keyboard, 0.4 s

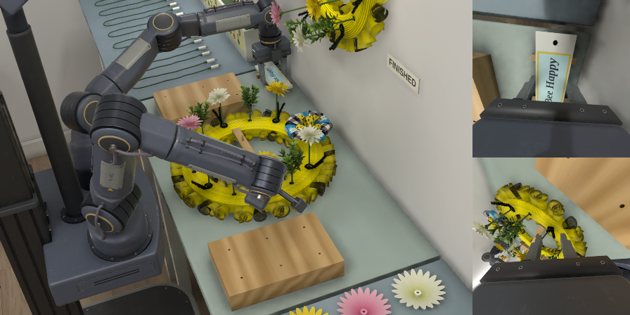R -34 1032 1208, -2 74 67, -57 54 -62, 37. L 5 1116 1855, 0 100 0, 94 1 34, 59. Base. Camera 1136, -6 61 79, 99 10 0

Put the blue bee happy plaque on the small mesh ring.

L> r37 s1 x9
